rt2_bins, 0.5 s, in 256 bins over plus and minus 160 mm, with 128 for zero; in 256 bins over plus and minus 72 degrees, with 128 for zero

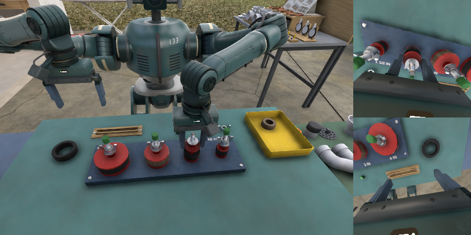R 389 -231 171, 0 0 -100, -1 -100 0, 110. L 497 80 81, 0 0 -100, 0 -100 0, 47. Base. Camera 837 -4 473, -76 8 -65, 10 99 1

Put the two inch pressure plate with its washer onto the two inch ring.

0 128 128 128 128 128 128 0 127 128 117 128 128 128 170 128 128 128
